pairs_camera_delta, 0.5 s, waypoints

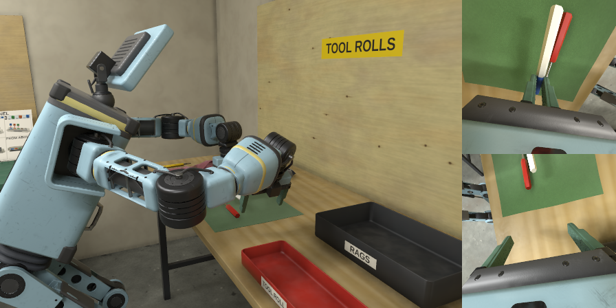R 89 145 1072, -15 75 64, 92 -13 37, 110. L -4 125 1333, 2 97 23, -92 11 -38, 13. Base. Camera 501, -2 -97 -24

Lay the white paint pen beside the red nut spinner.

R: position x=+0 y=+0 z=-1 | L: position x=+5 y=+26 z=-4 rotation rx=+0.0 ry=+0.1 rz=-0.1 grip=-4 | base forward=+0 left=+0 turn_left=+0.0
